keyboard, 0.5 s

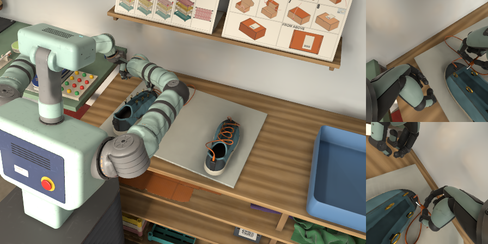R -80 1026 1250, 15 98 -12, 40 5 92, 0, tips 15 31 91, 19 45 92, 5 38 53. L -197 1022 1310, 19 86 -48, -43 -36 -83, 5, tips 15 -27 91, 15 -52 91, 5 -37 62. Base. Camera 1123, 4 70 72, 100 -5 0

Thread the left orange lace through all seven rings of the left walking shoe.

R> a17 f13 w11 e4 l1 thumb 0 -4 3 index -2 4 3 L> d28 f19 s9 k5 j2
